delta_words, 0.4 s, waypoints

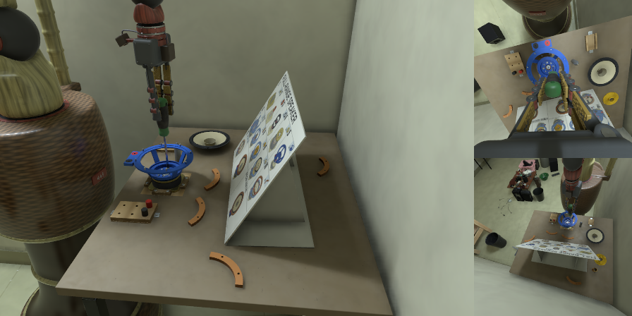R -195 329 830, -1 100 1, 28 -1 96, 31. Camera 539, 0 49 87, 100 1 0

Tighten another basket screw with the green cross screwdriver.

R down 2 away 2 cw 58 close 9
